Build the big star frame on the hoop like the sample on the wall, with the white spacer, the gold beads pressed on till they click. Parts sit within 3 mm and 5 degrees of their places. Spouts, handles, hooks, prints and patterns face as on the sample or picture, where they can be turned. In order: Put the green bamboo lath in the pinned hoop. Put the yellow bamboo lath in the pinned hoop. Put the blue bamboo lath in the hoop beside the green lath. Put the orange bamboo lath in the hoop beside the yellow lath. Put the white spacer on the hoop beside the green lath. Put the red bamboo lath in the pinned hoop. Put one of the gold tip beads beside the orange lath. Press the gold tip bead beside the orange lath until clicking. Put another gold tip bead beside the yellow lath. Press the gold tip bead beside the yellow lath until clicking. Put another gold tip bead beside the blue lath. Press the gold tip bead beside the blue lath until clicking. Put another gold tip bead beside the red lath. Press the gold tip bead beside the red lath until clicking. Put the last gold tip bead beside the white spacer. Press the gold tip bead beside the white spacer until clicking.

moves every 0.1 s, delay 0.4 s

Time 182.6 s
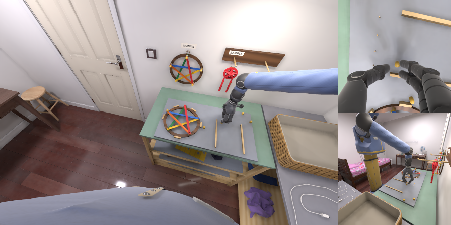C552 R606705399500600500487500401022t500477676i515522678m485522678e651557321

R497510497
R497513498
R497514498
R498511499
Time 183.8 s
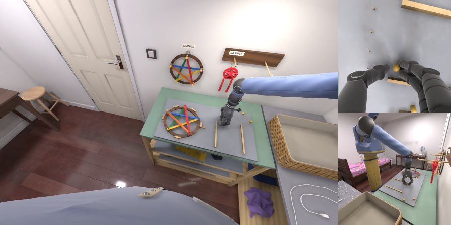C552 R605714398500600500487500401022t500477676i515522678m485522678e649562323

Rt500505500i500494500m500494500
Rt500505500i500495500m500495500
Ri500494500m500494500
Rt500499500i500499500m500494500
Rt500503499i500497499m500498499
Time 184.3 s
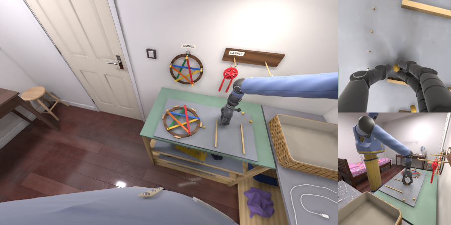C552 R605714398500600500487500401013t500482676i515517678m485517678e649562323

Rt500506498i500495498m500497498
Rt500506498i500497498m500499498
Ri500496498m500497498
Rt500505498
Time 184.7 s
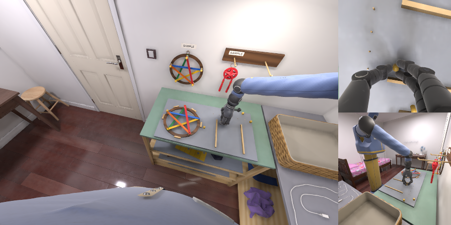C552 R605714398500600500487500401007t500483677i515513679m485512679e649562323

Rm500496499
hold
hold
hold
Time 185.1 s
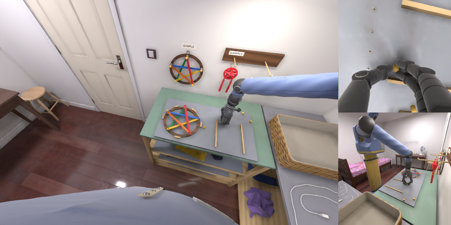C552 R605714398500600500487500401006t500484677i515513678m485513678e649562323

R499497499
R499492499
R498485499t500506498
R494478499502500500500i500495499
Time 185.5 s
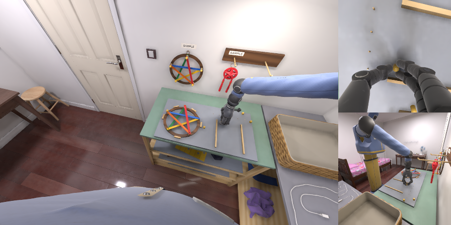C552 R605714398500600500487500401006t500485677i515513678m485513678e649562323

R488475497504499499500
R476477495509498498500m500495498
R464482492513497497500e507491494
R457488490516496496500i500495498e503497497
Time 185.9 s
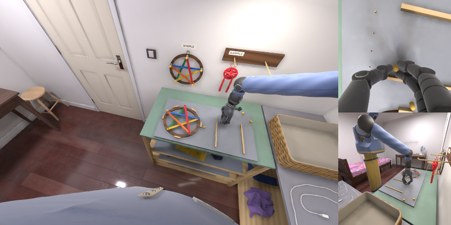C552 R605710398500600500487500401005t500485677i515513678m485513678e650560322

R454490490516494497500e501501499
R451492490511493499500e493502506
R448494490506492499500
R446494492502492500500
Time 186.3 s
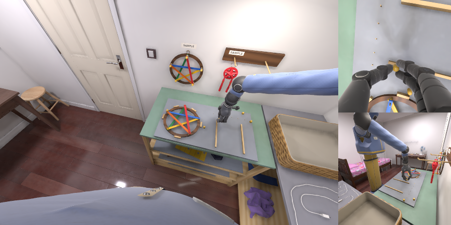C552 R594700396504599516491516402005t500485677i515513679m485513678e653554319

R446496491500492501500
R447496491500492501500e476503520
R447497490500492500500e473502523
R447498490500492500500e471504522
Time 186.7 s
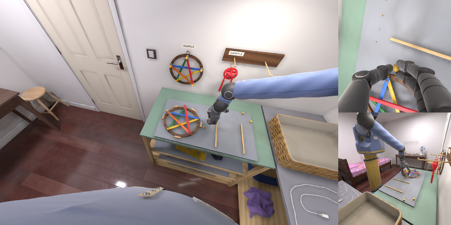C551 R573698392504595530502530405005t500485677i515513679m485513678e650555323

R447499490499492501500e470505520
R447499491499492501500
R446500491499492501500
R447500491497493500500
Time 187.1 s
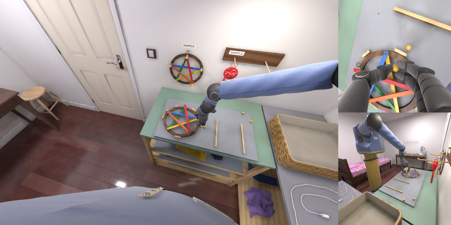C552 R550697388499595530513530405005t500485677i515513679m485513678e639555332

R448500492494493499500
R449501493489493498500e449503523
R452502493485494496500e445502523
R453503494485496496500e442504521
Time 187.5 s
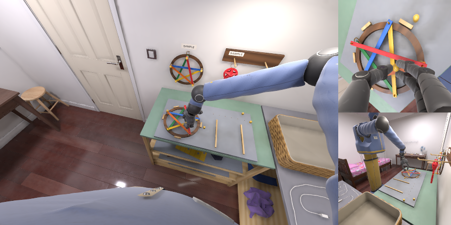C552 R528698384495596528524529407005t500485677i515513679m485513678e625559341

R457505494487498496500e445508517
R470508495491499497500e461513510
R485509497e480513504
R495507498
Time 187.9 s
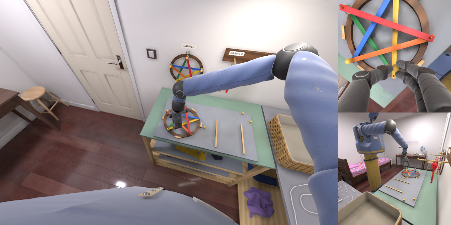C552 R507699381497599511533511406005t500485677i515513679m485513678e604560351

R499502499
hold
hold
R499501501
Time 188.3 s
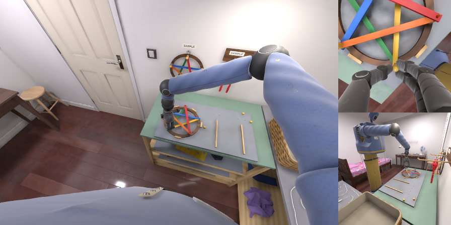C552 R497703379500600500535500406005t500485677i515513679m485513678e588563355

R499503502501500499500
R499504501
R499504499
R499505499
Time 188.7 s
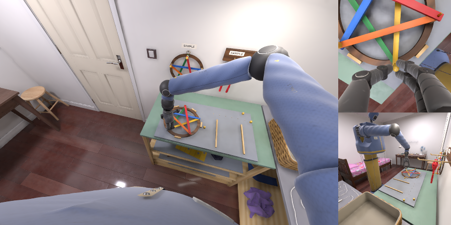C552 R496703379500600500535500406005t500485677i515513679m485513678e587564356

R499506499
hold
hold
hold
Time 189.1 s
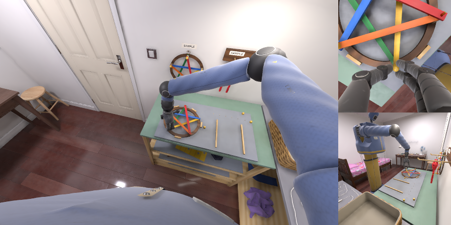C552 R497705380501600501535501406005t500485677i515513679m485513678e586565356

hold
Rt500503499i500497499m500498500
Rt500499500i500499500m500499500
Rt500498500i500502500m500501500
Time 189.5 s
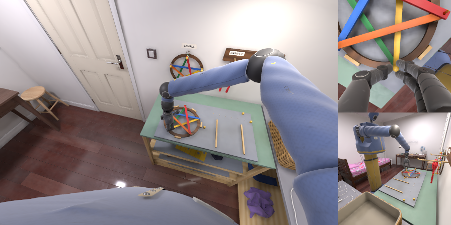C552 R497707380501600501535501406005t500485677i515513678m485512678e586566356

Rt500497500i500503500m500503500
Rt500497500i500504500m500505500
Rt500496500i500506500m500506500
Rt500498500
hold
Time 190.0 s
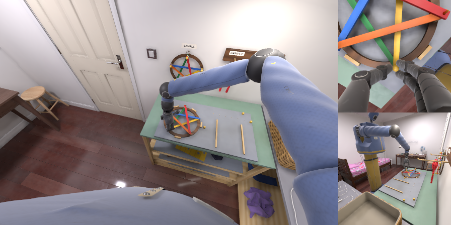C552 R497707380501600501535501406007t500483677i515513679m485513679e586566356

Ri500501500
hold
R499496499501500500500
R499491499502500500500
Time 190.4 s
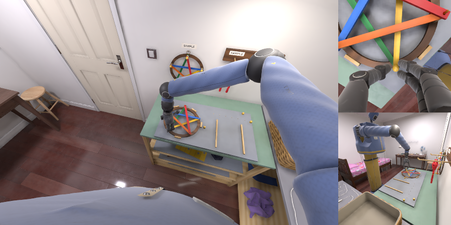C552 R497707380501600501535501406017t500479677i515519679m485519678e586566356

R501489496506499502500
R503490490511499504500
R505494485514500506500
R505498484514500507500
R504503488511500505500
